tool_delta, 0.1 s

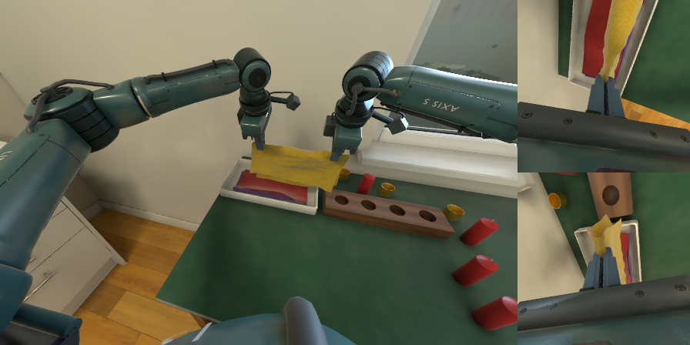R 199 268 407, 8 95 30, -26 31 -92, 2. L 5 267 461, 9 95 30, -26 31 -92, 2. Base. Camera 482, 0 62 78, 100 0 0

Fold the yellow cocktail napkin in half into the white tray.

R474480504504499500503 L474479505504500500503 B500500500
